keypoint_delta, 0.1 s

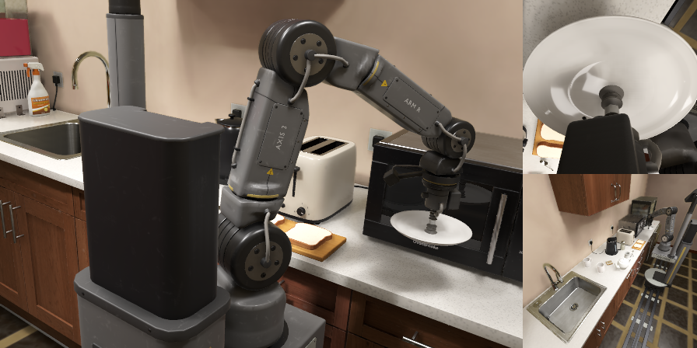R 359 404 879, 0 100 0, 7 0 -100, 0. Base. Camera 1363, 2 32 95, 100 -5 0

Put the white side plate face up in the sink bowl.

R500454499499501500499501500
